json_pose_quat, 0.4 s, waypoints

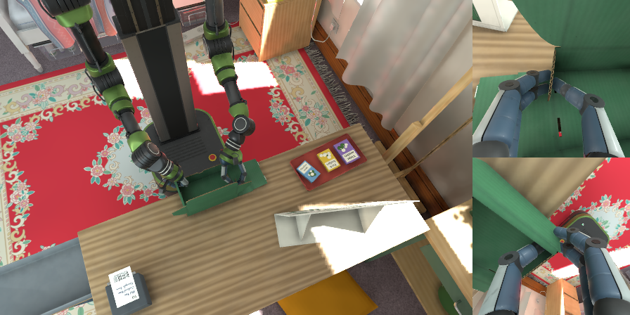R 492 -114 900, 2 6 -100, -67 -74 -6, 0, tips 0 -6 142, 12 12 146, -12 6 145. L 584 97 905, 76 -13 -64, -17 -99 1, 0, tips 0 7 142, 12 -7 145, -12 -8 144. Base. Camera 1025 -110 2198, -38 18 -91, 40 92 1
{"right": {"position": [0.492, -0.114, 0.900], "rotation": [0.032, -0.934, 0.356, -0.001], "gripper": 0.000, "thumb": [0.000, -0.006, 0.142], "index": [0.012, 0.012, 0.146], "middle": [-0.012, 0.006, 0.145]}, "left": {"position": [0.584, 0.097, 0.905], "rotation": [0.039, 0.902, -0.074, 0.423], "gripper": 0.000, "thumb": [0.000, 0.007, 0.142], "index": [0.012, -0.007, 0.145], "middle": [-0.012, -0.008, 0.144]}, "base": [0.000, 0.000, 0.000]}

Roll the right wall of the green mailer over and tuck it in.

{"right": {"position": [0.492, -0.114, 0.899], "rotation": [0.033, -0.934, 0.357, 0.000], "thumb": [0.000, 0.009, 0.134], "index": [0.012, -0.004, 0.139], "middle": [-0.012, 0.000, 0.142]}, "left": {"position": [0.579, 0.096, 0.895], "rotation": [0.031, 0.902, -0.077, 0.423], "thumb": [0.000, -0.010, 0.133], "index": [0.012, 0.008, 0.137], "middle": [-0.012, 0.006, 0.138]}}
